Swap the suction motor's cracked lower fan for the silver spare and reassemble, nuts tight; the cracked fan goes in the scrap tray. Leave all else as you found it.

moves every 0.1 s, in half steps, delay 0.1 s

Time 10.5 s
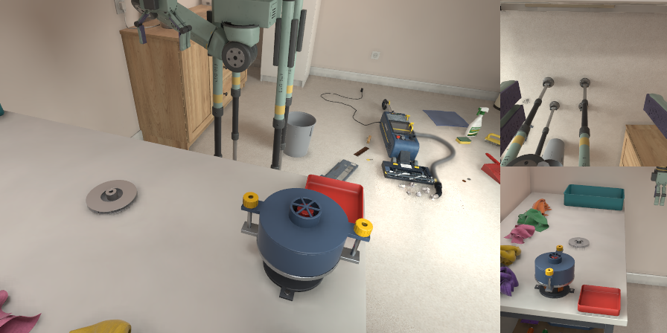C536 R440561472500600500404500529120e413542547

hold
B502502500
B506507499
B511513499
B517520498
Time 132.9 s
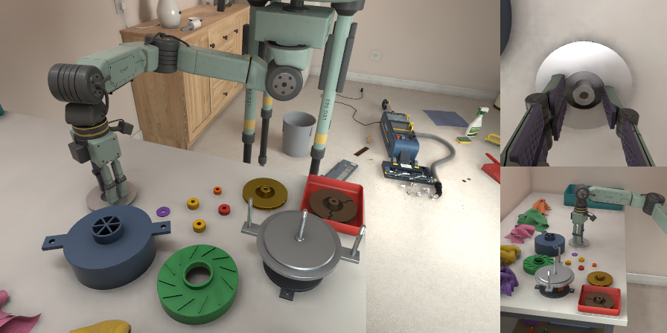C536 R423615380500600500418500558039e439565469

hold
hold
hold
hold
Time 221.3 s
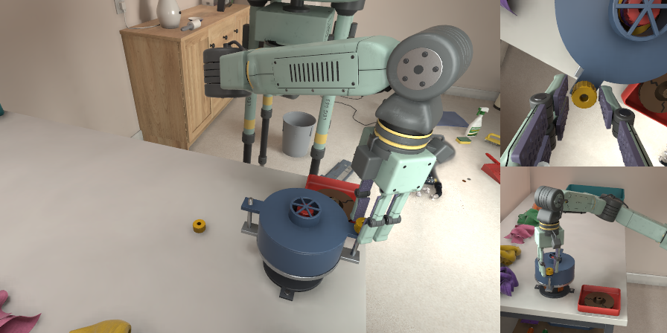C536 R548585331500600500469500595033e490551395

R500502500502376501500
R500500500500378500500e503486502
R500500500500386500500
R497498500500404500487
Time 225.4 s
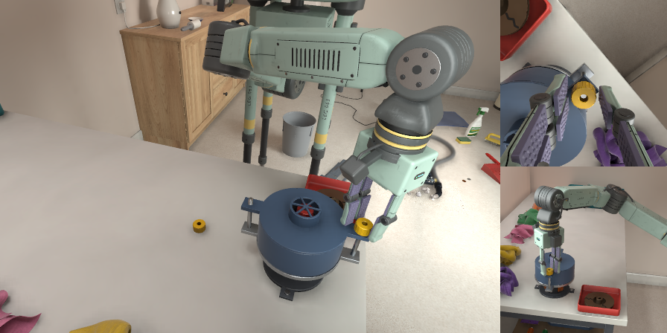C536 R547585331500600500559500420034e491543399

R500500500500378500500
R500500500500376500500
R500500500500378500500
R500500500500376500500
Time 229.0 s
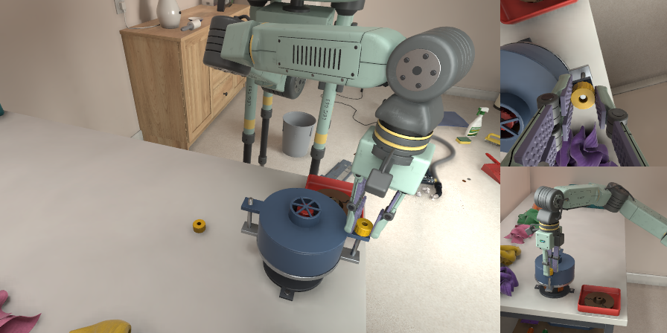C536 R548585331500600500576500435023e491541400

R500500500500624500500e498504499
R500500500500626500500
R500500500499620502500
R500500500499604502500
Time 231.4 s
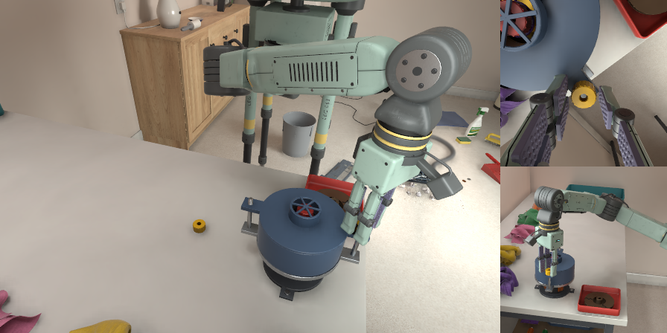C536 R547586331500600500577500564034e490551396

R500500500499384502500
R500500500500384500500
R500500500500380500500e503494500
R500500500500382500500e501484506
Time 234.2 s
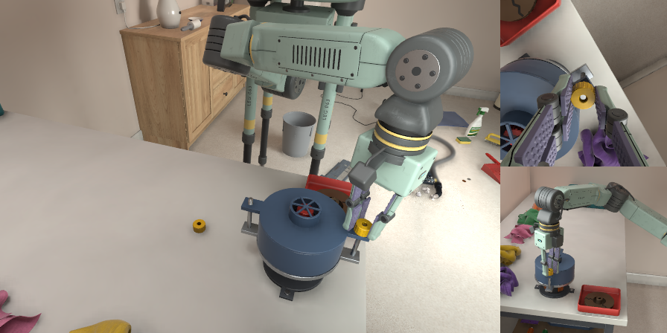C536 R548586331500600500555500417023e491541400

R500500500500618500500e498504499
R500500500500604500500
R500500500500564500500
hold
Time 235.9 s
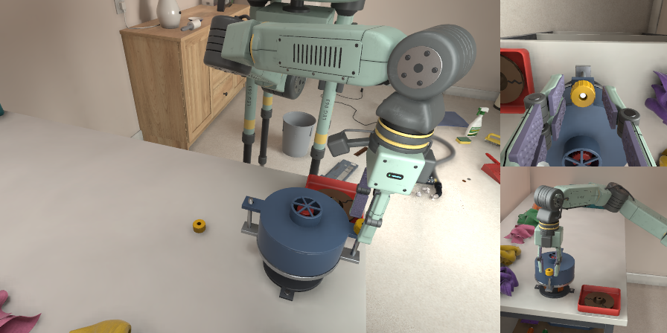C536 R547584331500600500476500403041e491540400

R446432522500402500500
R408444536500396500500
R380468547500396500500
R362492554500394500500e397530560
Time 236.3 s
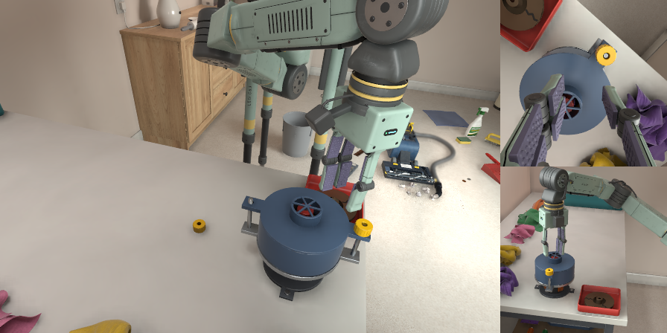C536 R534572337500600499544500410041e485538405

R361512555503394500500
R362530554502392501500e406536575
R366546552502392501500e413536582
R374562551502394501500e425530586
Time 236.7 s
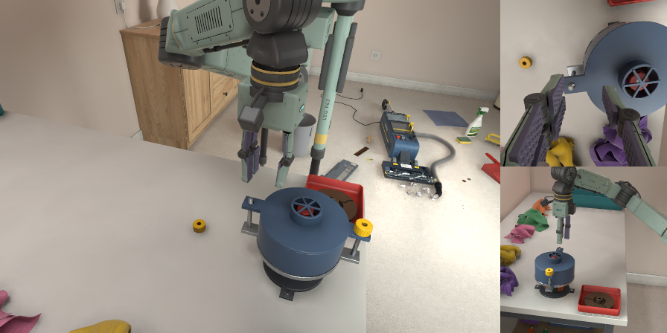C536 R504575348500600499594500466041e464545419

R384580545502394501500e437526587
R401596538502394501500e448534576
R424606531502394501500e458542559
R450608520502392501500e470542540
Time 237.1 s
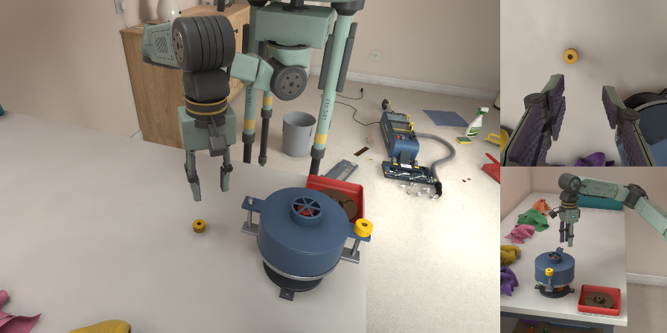C536 R482592357500600500591500540041e450552436

R473594510500396500500e479546522
R490566503500412500500
R499544502500430500500
R500526500499460502500
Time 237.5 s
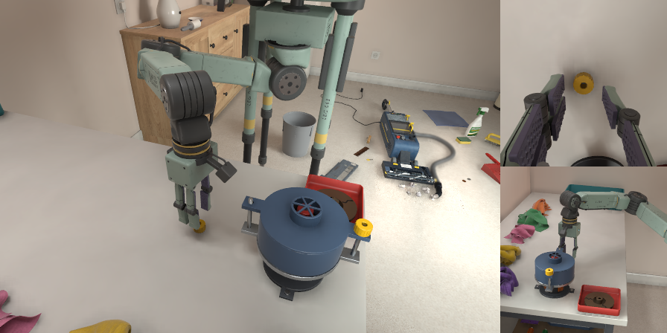C536 R477610359500600500545500589041e445561442

R500516500
hold
R500502500
R500500500
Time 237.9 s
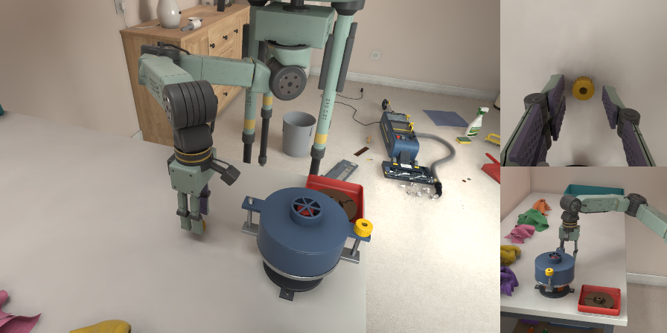C536 R477613359500600499534501594041e444564442

hold
R500502500
R500518500
R501532498
R501526498
hold
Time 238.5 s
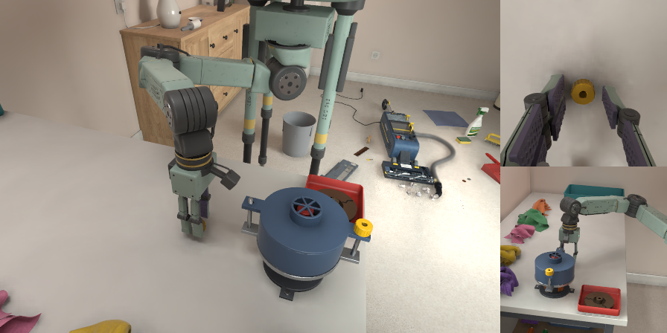C536 R477616359500600500534500594041e444566442

hold
R500500500501500498479
R500500500
hold
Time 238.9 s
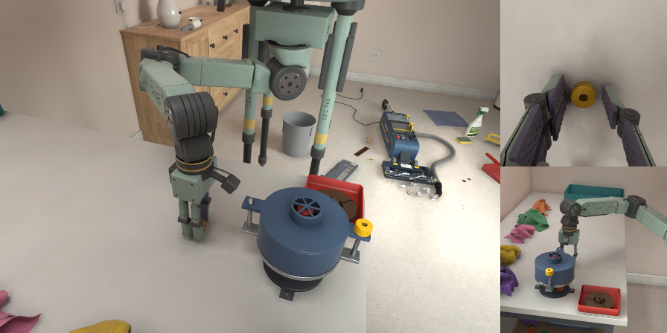C536 R477618359500600500534500594041e444566442

hold
hold
hold
hold
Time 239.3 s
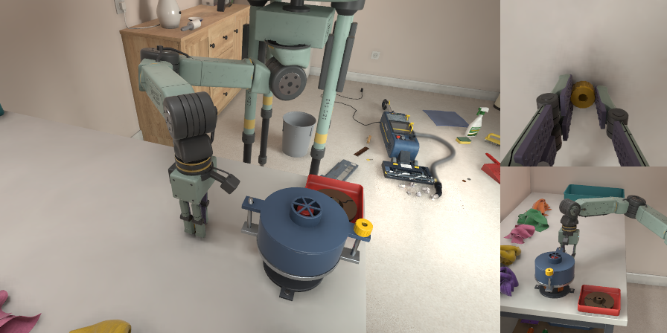C536 R477618359500600500534500594024e444566442

R500500500499500502495
hold
hold
hold
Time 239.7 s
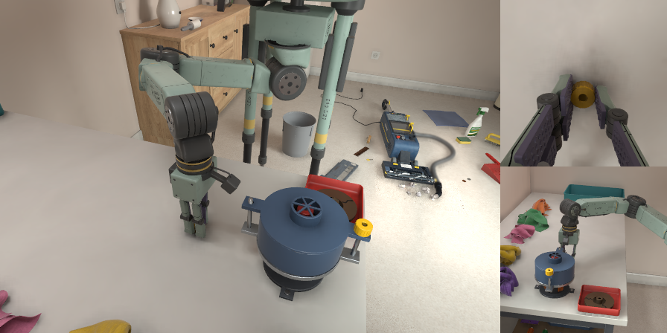C536 R477618358500600500534501594024e444566442

hold
R500496500501476498500
R500486500500452500500
R501460498500428500500
R504432498502416501500e510462493
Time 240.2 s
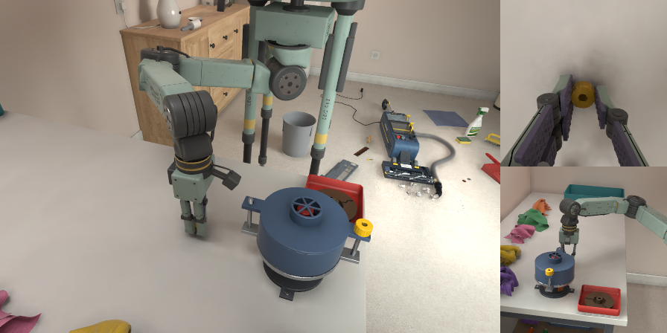C536 R477616359500600500518500598023e444566442

R515404494502410501500e520436487
R528382486500406500500e528434473
R545382476500408500500
R561398469500406500500
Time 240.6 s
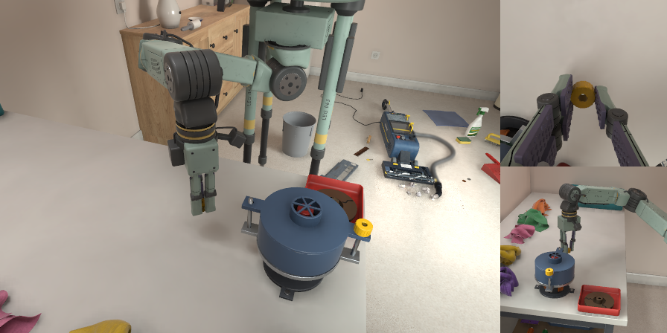C536 R480597357500600500456500590023e447556439

R574422461502404501500e549454439
R577450461502406501500e550462440
R566478465500408500500e538486449
R554498471498408499500
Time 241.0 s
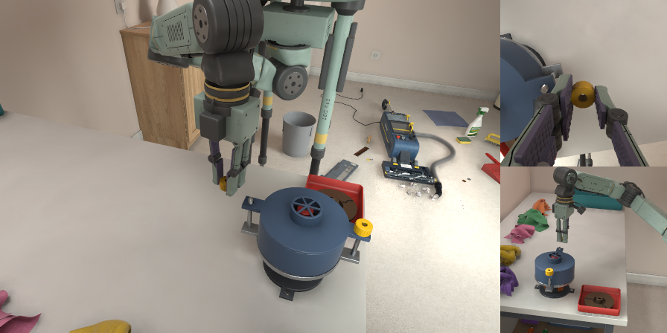C536 R494580350499600501410499543023e457547427

R534510481498422499500
R520512490500438500500
R508510496500464500500
hold
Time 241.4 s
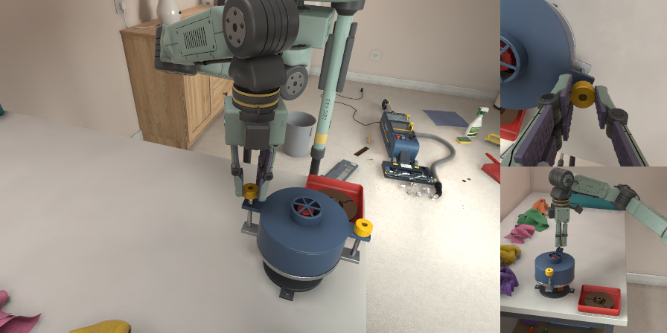C536 R502581346500600500401500487023e461550420

hold
hold
hold
R497502500
R497504500
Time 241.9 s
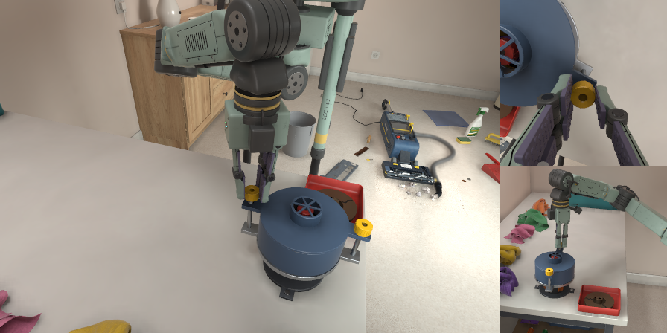C536 R503582345500600500402500482023e461550420

R499508502
R500512500
R500512500
R500512500
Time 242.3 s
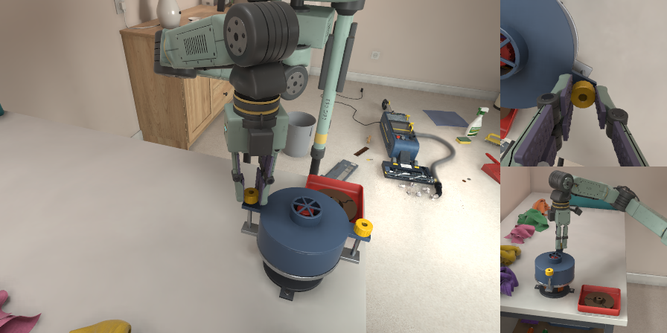C536 R502583345500600500402500482023e460551420

R500508500
R500506500
hold
hold
R500504500500540500500
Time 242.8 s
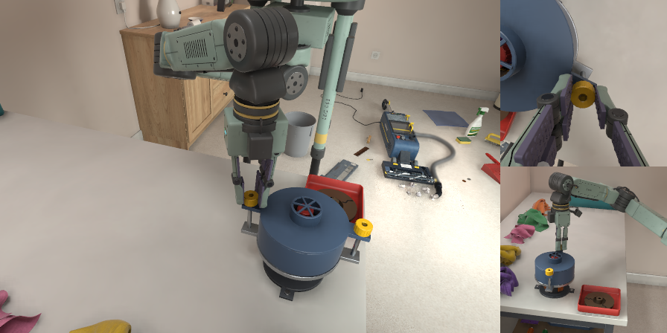C536 R502585345500600500402500482023e460552420

R500504500500584500500
R500504500500610500500
R500504500500616500500
R500504500500620500500
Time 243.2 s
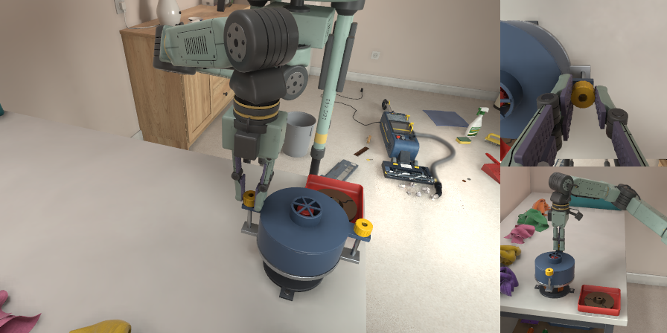C536 R502585346500600500408500540023e460549421

R498504499500622500500
R498504499500622500500
R498504499500626500500e510462517
R498504499500622500500e506480509
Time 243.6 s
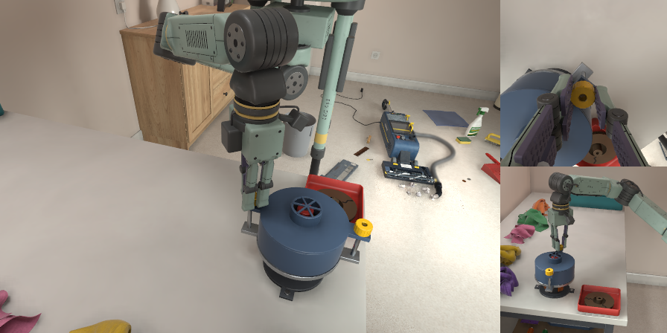C536 R503585346500600500471500596023e461544423

R498504499500624500500e502492504
R498504499500624500500e497506498
R497504500499622502500e497502500
R497504500500622500500e500500500
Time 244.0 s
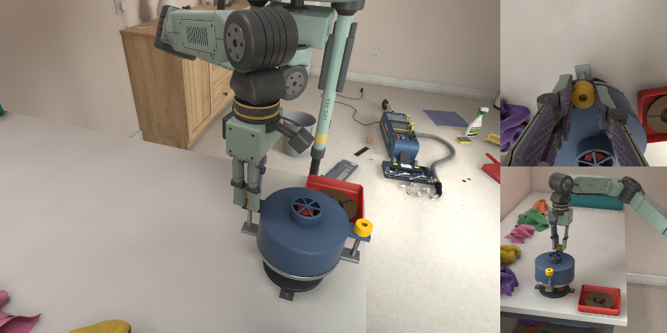C536 R503585346500600500555500584023e462541424

R497504500500624500500e500500500
R497504500502626501500e500502500
R497504500502624501500e500502497
R497504500502622501500
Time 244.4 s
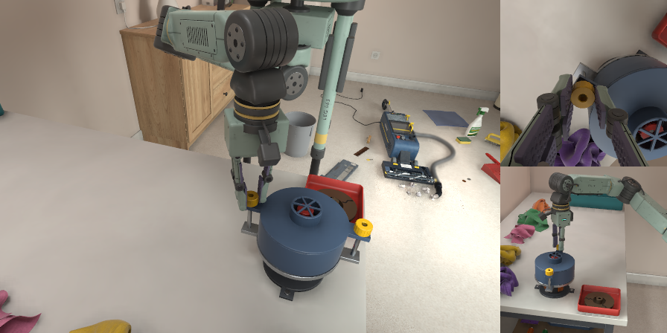C536 R503585345500600500599500511023e462541424

R497504500500624500500e498502499
R496504502500624500500e497504500
R496504502500622500500e497510498
R498504503502622501500
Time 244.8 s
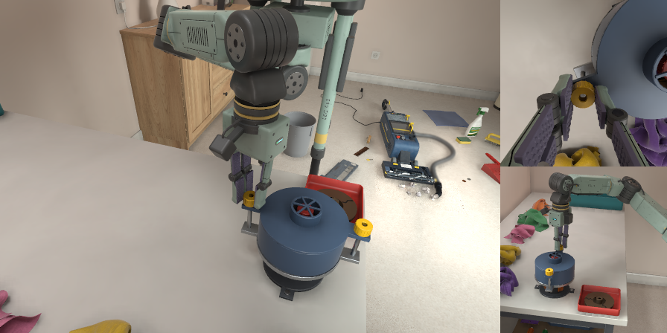C536 R503585345500600499572500430023e462541424

R499504502501622498500e498504499
R499504502501626498500e499500502
R499504502501624498500e498504499
R499504502502614501500e500502500
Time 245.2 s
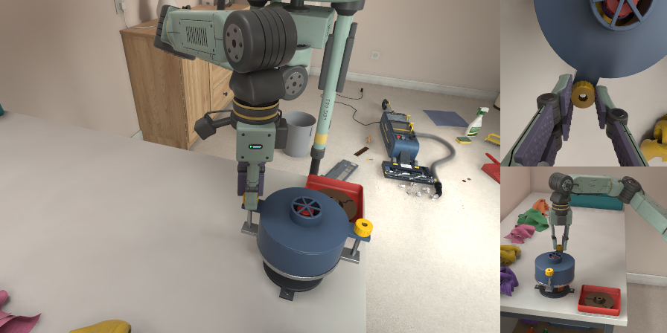C536 R502585345500600499493499400023e462541425

R499504502502604501500
R499504502502564501500
R499504502500526500500
hold
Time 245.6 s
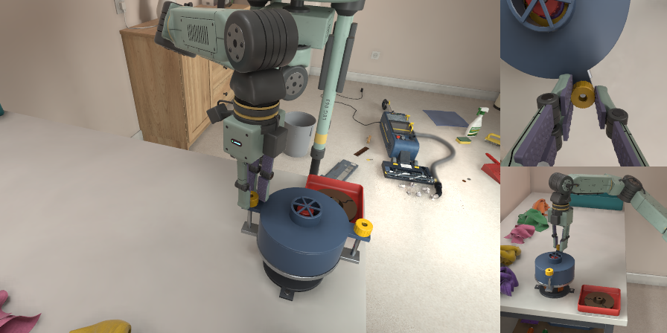C536 R502585345500600500439499421023e462539425

hold
R500500500
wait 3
R500502500500458500510
R499502502502414501500
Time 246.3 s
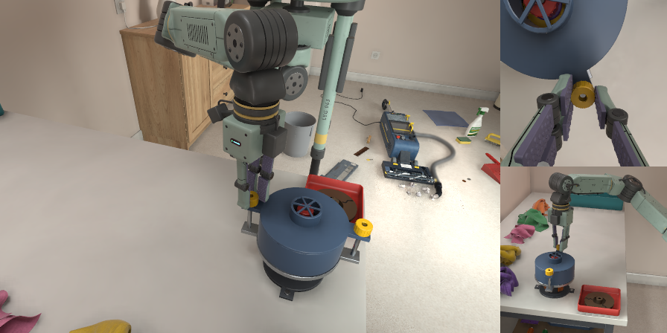C536 R502585345500600499440499420023e462539425

R499502502502390501500
R500502500500382500500
R500500500501378498500
R500500500500378500500
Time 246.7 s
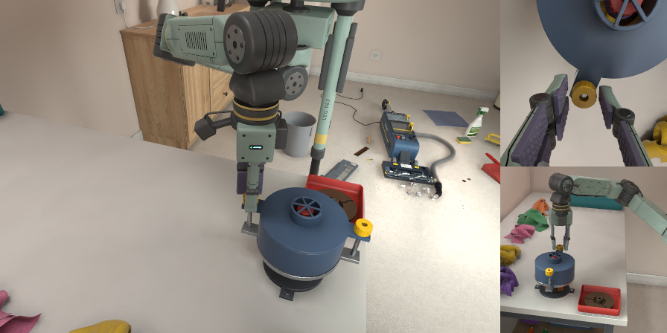C536 R502585346500600500516500401034e461544423

R500500500500378500500
R503500500500376500500
R500500500500378500500e501506496
R500500500500378500500
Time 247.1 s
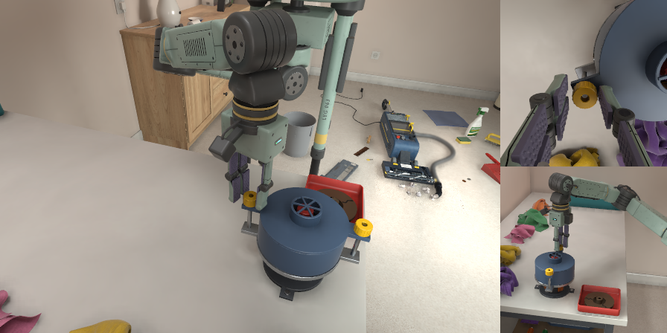C536 R502585345500600500587500450034e460550421

R500500500500380500500e500500500
R501502498500378500500e500498500
R500500500500376500500
R499500502500378500500e500496503
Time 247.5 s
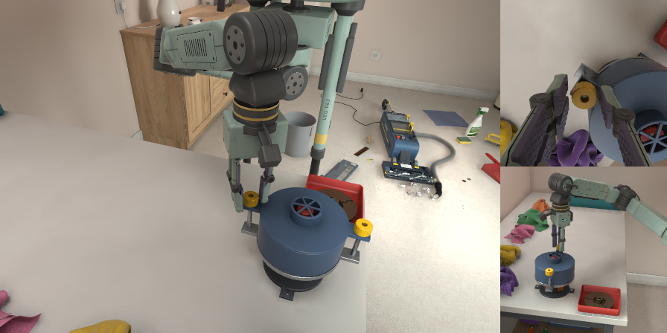C536 R502585345500600500594500535034e460550421

R500500500500376500500
R500498500500380500500e500506497
R500500500500378500500e499498502
R500500500500378500500e500494503
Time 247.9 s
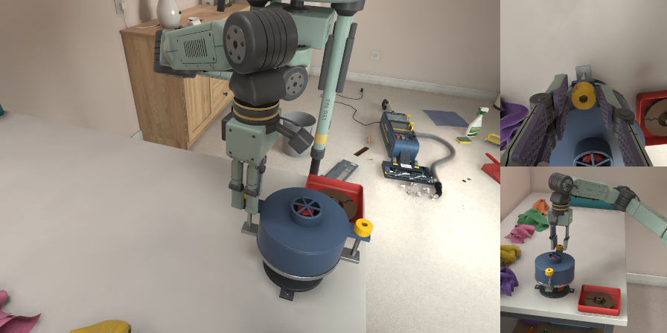C536 R502585345500600500533500594034e460551420

R500500500500374500500e500496503
R500500500500378500500e502494501
R500500500500376500500
R500500500500378500500e500500500
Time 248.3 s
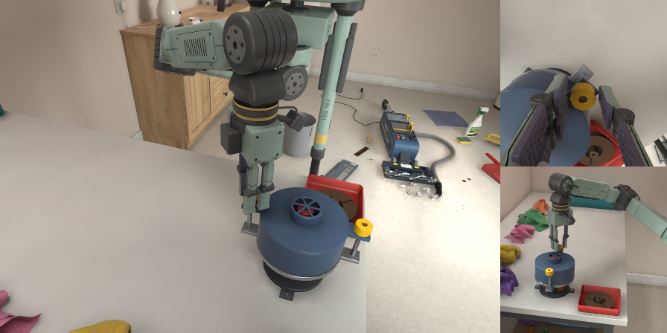C536 R502585345500600500447500585034e460550421

R500502500500386500500e500494503
R499498502500404500486
R500498500500478500500
R501502498500558500500
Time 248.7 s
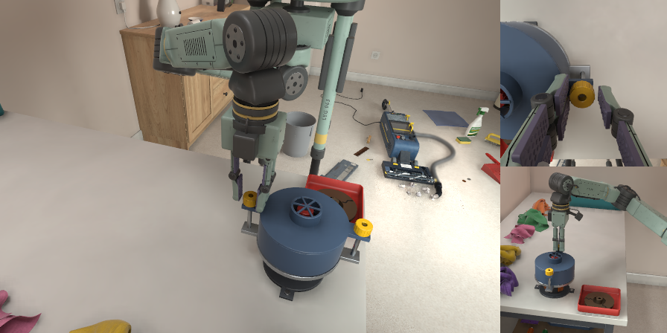C536 R502585346500600500404500528029e460550421

R500502500500606500500
R497502500500620500500
R497502500502624501500
R497502500502626501494
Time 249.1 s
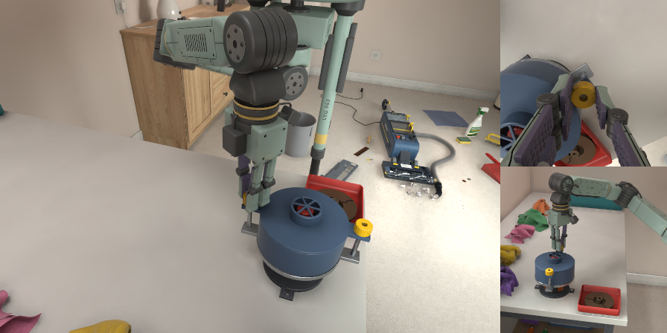C536 R503585345500600500448500585024e460547422

R497502500500626500500
R497502500500628500500e502486507
R499502502500624500500e502494501
R499502502502624501500e498504499
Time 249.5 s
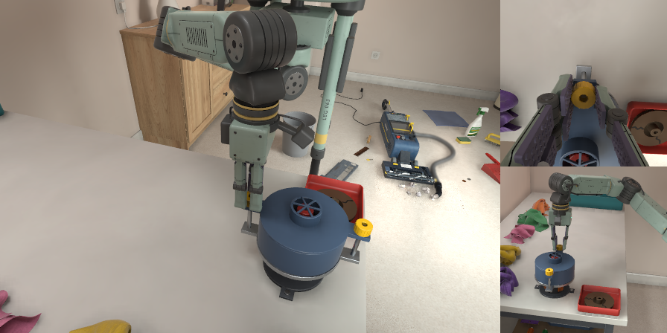C536 R502585345500600500534500594024e462541424

R499502502502626501500
R497502500502626501500e500502500
R497502500500626500500e500500500
R497502500500624500500e497508498
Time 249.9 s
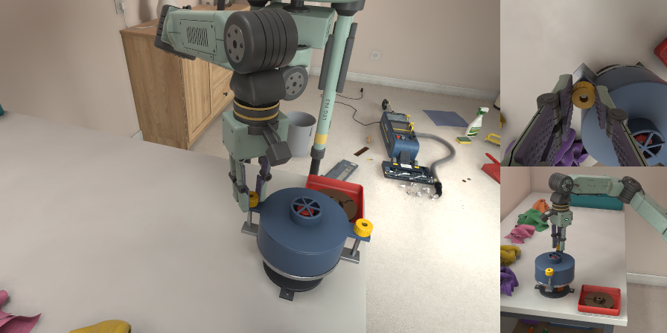C536 R502585345500600500595500531023e462541425

R499502502500624500500
R499502502500622500500e498504499
R497502500500624500500e500502497
R497502500500626500500e500504497
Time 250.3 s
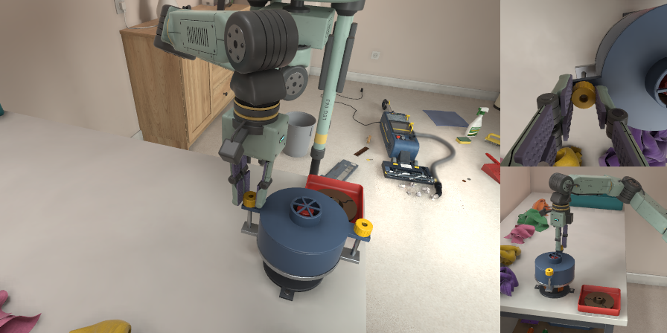C536 R502585345500600500584500445023e462541425

R497502500500624500500e500500500
R497502500500624500500e498504499
R497502500500626500500e500502497
R497502500500624500500
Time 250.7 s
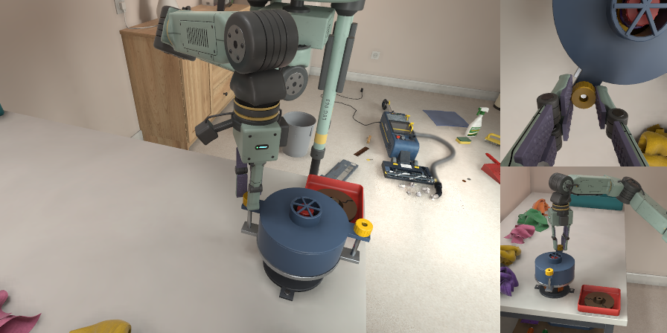C536 R503585345500600500509500400023e462541424

R497502500500616500500
R497502500500604500500
R497502500502566501500
hold
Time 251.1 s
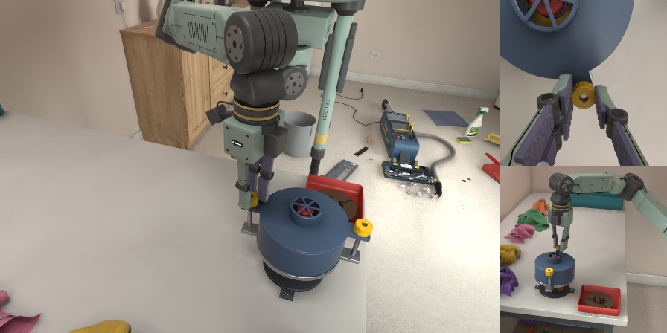C536 R503585345500600499437500423023e463537426

hold
R497502500500500500500
hold
hold
R500500500500500500500
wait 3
R499500502500456500510e486538485
